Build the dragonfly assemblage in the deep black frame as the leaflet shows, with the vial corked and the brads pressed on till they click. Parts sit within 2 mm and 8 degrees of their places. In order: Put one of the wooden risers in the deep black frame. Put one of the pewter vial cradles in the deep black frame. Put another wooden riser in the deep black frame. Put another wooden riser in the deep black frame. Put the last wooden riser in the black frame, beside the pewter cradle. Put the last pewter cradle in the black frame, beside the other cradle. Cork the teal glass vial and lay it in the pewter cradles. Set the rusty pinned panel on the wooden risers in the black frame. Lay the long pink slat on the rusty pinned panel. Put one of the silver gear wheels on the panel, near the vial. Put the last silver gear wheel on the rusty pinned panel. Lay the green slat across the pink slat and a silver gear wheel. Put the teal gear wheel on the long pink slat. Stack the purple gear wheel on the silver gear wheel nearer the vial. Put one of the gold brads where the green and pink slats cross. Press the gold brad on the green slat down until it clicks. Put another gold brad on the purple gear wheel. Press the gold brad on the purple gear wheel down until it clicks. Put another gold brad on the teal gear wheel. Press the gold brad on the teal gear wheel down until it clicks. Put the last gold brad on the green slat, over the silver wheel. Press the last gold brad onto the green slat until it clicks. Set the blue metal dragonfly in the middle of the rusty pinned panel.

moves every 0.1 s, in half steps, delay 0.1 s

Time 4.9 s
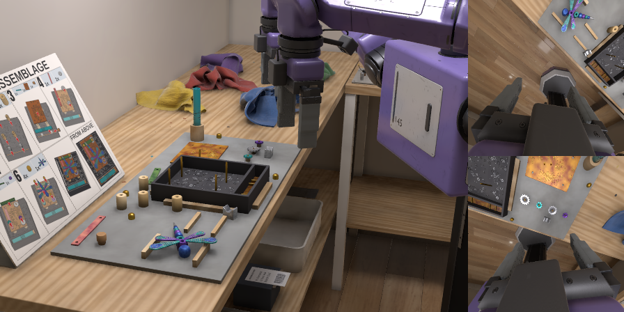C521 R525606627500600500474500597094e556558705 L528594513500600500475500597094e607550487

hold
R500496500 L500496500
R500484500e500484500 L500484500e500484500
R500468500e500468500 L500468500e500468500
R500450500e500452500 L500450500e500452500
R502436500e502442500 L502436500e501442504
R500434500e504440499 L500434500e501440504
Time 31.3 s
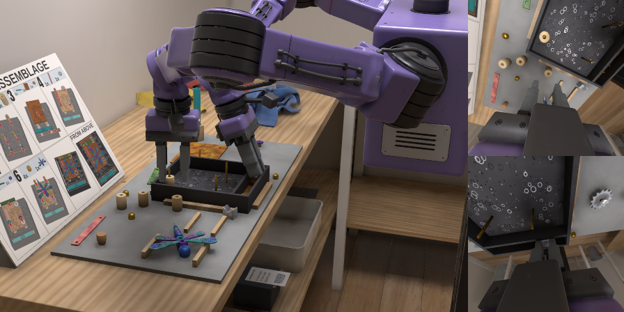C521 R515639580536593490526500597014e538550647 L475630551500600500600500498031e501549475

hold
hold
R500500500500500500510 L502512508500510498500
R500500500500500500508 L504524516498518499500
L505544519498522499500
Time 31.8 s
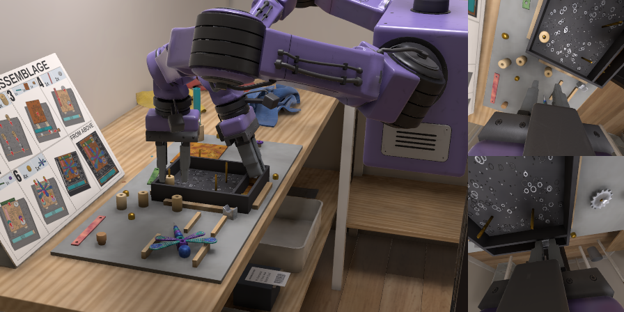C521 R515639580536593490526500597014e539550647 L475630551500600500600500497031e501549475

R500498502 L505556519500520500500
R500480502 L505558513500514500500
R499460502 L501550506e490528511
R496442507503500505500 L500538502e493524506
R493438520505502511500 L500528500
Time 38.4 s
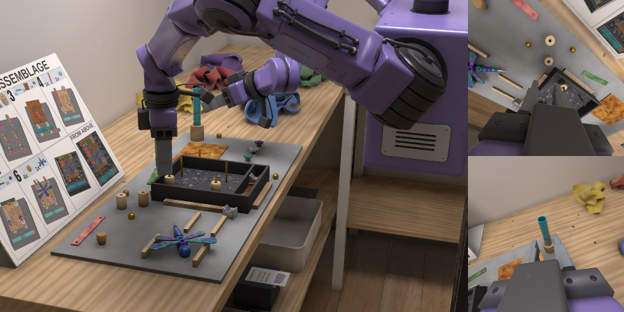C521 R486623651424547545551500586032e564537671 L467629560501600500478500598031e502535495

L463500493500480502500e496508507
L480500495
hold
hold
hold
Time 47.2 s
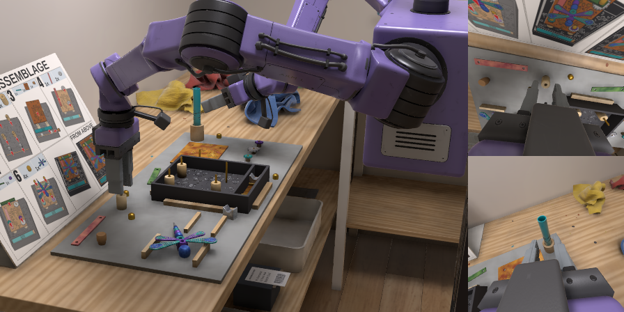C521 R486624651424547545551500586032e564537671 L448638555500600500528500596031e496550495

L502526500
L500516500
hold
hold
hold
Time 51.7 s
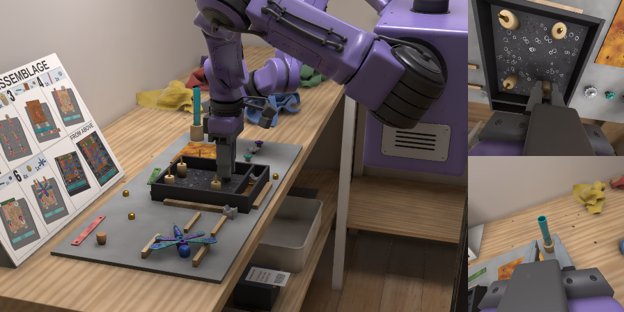C521 R486624651424547545551500586032e564537671 L499640583500600500528500596019e502538514

hold
hold
hold
L500500500500500500510
L500500500500500500508
hold
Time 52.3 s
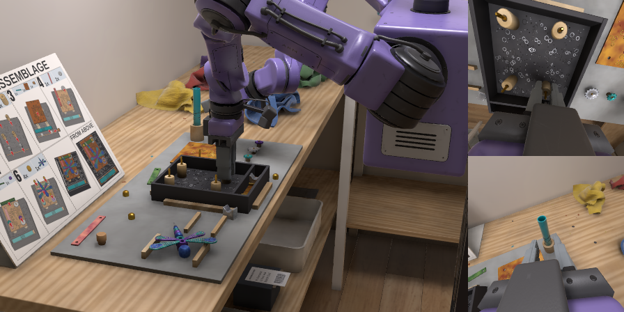C521 R487624651424547545551500586032e564537671 L499641583500600500528500596024e502538514

hold
L502490500
L502472500
L500448498
L499428496500498500500e515464476
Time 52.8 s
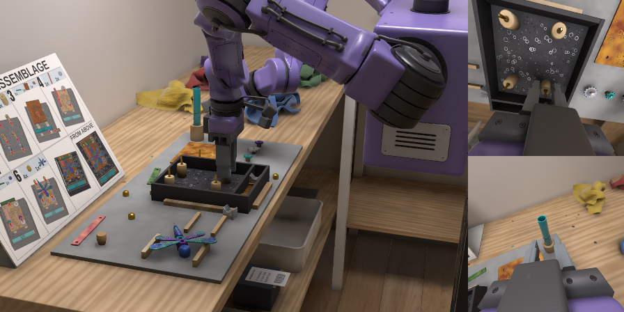C521 R486624651424547545551500586032e564537671 L499639583500600500528500596027e502538514

L501428485500486500500e517460469
L502450467500466500500e518460465
L505476443498444500500e523458459
L506494422500424500500e528454454
L507502410500410500506e533450449
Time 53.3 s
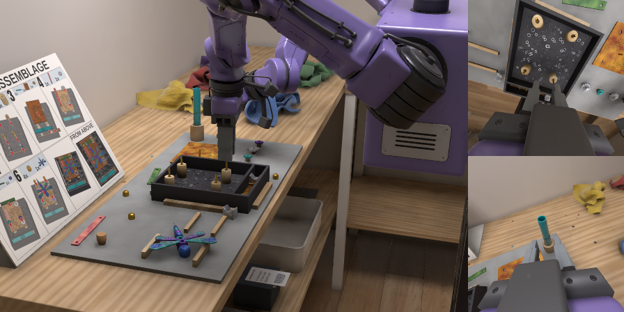C521 R487624651424547545551500586032e564537671 L499628577500600500508500600027e505530507

L507504402500402500500e537448450
L507506402500400500500e542452453
L507506402500400498500e543454457
L507506410500408498500e542460463
L506504422498420500500e538466472
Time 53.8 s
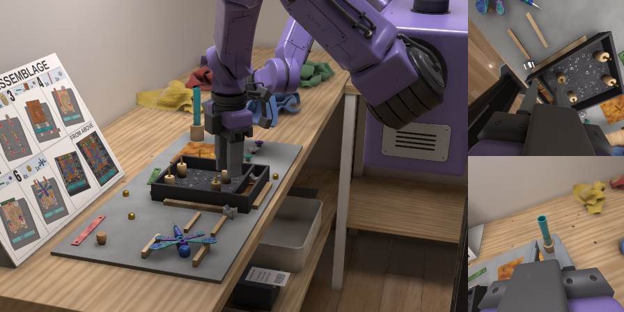C521 R487624651424547545551500586032e564537671 L500629557500600500443500582033e513519497

L504504439498438500500e532474480
L504502456498456500500
L502502473500472500500
hold
hold
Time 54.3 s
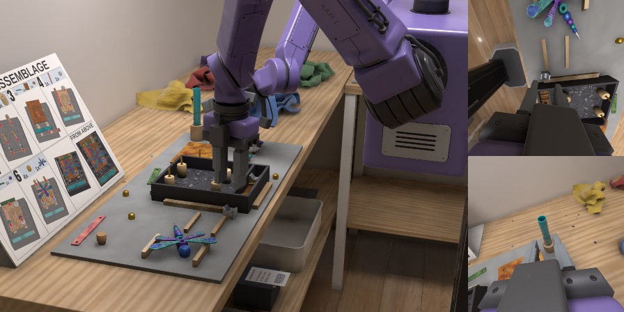C521 R487624651424547545551500586032e564537671 L501630547500600500416500555033e520514492

hold
hold
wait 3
L500500500501514496485
L498500500502530491500
L497500503502556485500
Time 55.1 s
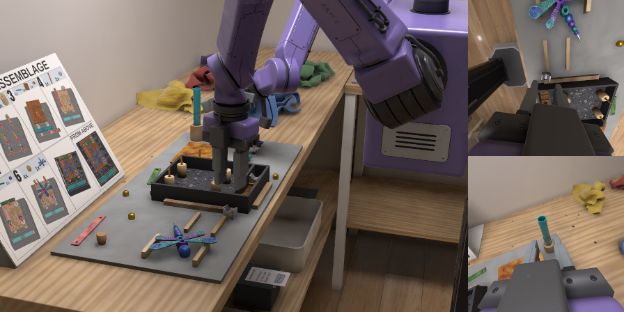C521 R487624651424547545551500586032e564537671 L501630546500600500417500555031e520514492

L495500503503578479500e451560450
L493500504504592474500
L493500504505600472500
L493500504507602471500e452570479
L493500504507604471500e455566493
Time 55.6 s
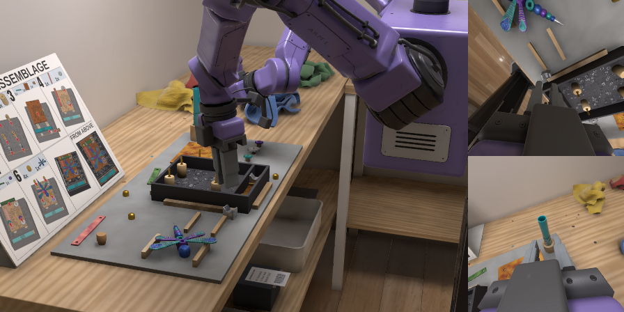C521 R487624650424547545551500586032e564537671 L500630547515599498456508589018e511525484

L493500504507604471500e460560506
L493500504506600474500e465552519
L495500505506590476500e471542524
L497500505505578480500
L497500503504558484500
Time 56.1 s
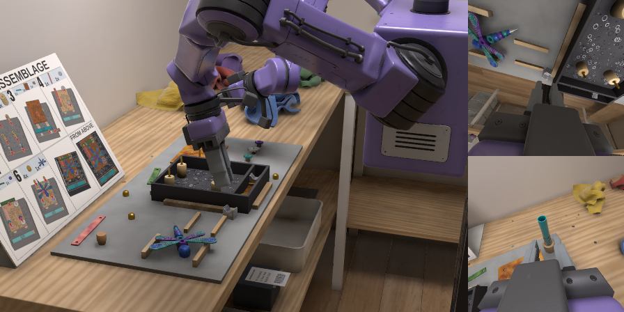C521 R486624651424547545551500586032e564537671 L499630548529595487527505596018e503537485

L498500500501540489500
L498500500501522494500
hold
hold
hold
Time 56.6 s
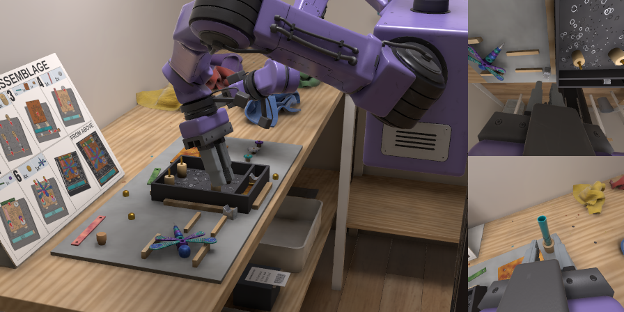C521 R487624651424547545551500586032e564537671 L498630548531593480554500584018e501540488

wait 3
L502500500499486504515
L504500499498468509500e507492486
L505500497498444515500
L505500495495422522500
L505500495494406524500e528460472
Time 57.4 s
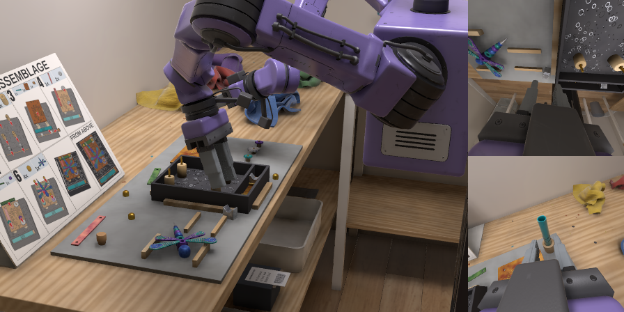C521 R486624651424547545551500586032e564537671 L499630548530594483541503591033e502538486

L505498495494398526500
L507498496495396528500e537450483
L507498496495394528500
L507500496495396528500
L507500494494398526500e548432527
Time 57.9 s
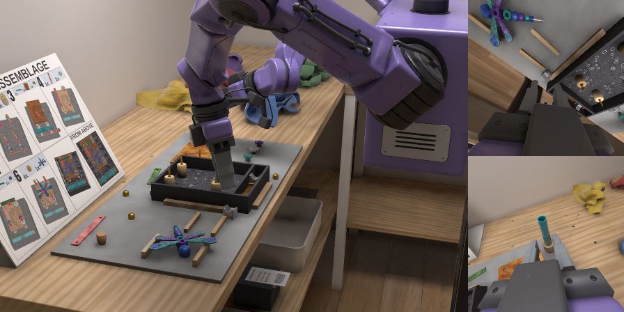C521 R486624651424547545551500586032e564537671 L500630547519598497471508595033e508528483

L505500495496408524500e548436538
L505498495497422521500
L503498497498440515500
L501500498497458511500
hold
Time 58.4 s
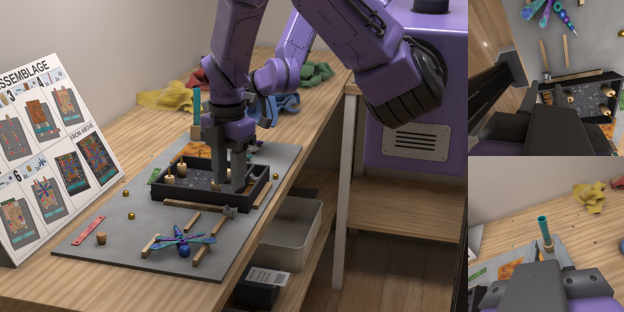C521 R487624651424547545551500586032e564537671 L501630546503600500420502560033e518516490

hold
hold
hold
hold
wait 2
L500498500501514498485e487514481
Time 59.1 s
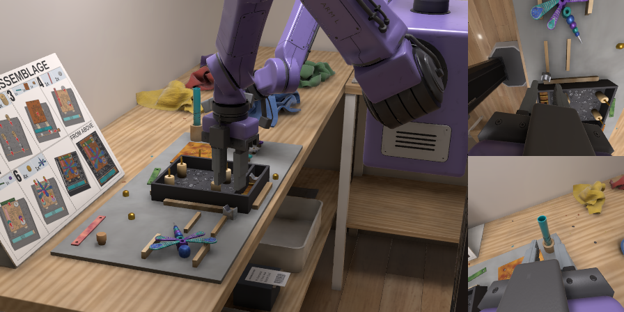C521 R487624651424547545551500586032e564537671 L501630546500600499415501552033e520514493

L498498500502530491500
L497500503504556484500
L495500503505578478500
L495500503506594476500e449570451
L493500504508600473500
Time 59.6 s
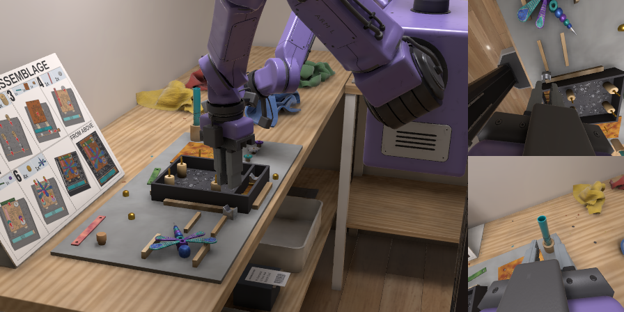C521 R487624650424547545551500586032e564537671 L501630547507600500431505572018e515519487

L493500504507604471500
L493500504507604471500e456566496
L495500505505604472500e459560510
L495500505506602474500
L495500505506592476500
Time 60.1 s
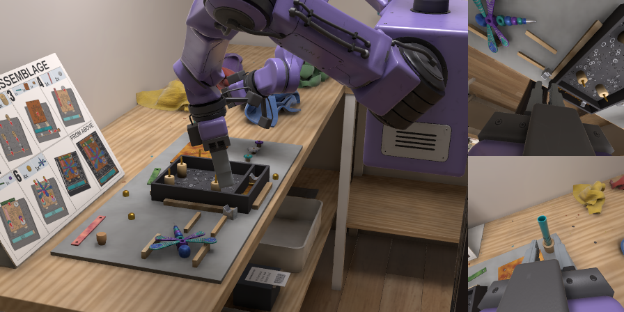C521 R487624651424547545551500586032e564537671 L499630548525597493498508600018e505533483

L495500503505578478500
L497500503504558483500e484526518
L499500502503542489500
hold
L500500500
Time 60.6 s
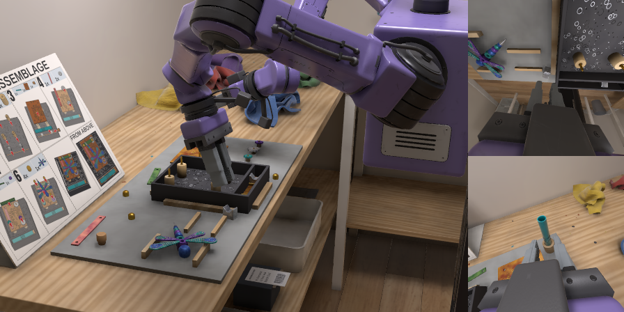C521 R487624651424547545551500586032e564537671 L499630548532593481549501587018e501540487

hold
hold
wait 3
L505518497
L513536493
L518552489
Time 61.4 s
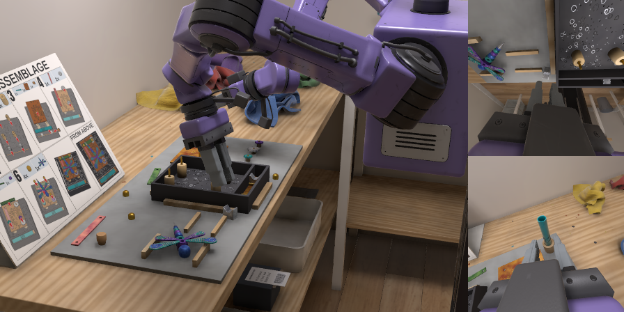C521 R487624651424547545551500586032e564537671 L499631548532593480553500585018e500540487

L518554487e488530503
L516548490
L513536493500500500500
L507522496
hold
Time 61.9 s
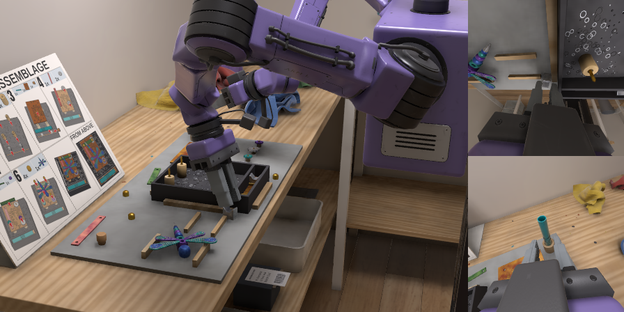C521 R487624651424547545551500586032e564537671 L502641546532593480553500585018e499545488

L502504500
hold
L501500498500500500491
hold
L500500500
